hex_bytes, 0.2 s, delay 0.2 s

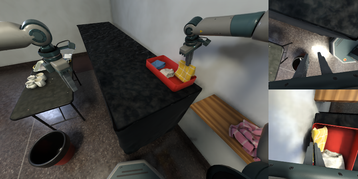R 392 374 622, 33 93 17, -83 37 -42, 4. L -331 362 368, 0 100 0, 80 0 -60, 34. Base. Head -6 46. Camera 524, 0 72 69, 100 0 0

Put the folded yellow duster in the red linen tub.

8038BB85A800800800FFF800800800800800800BC4800800800800800
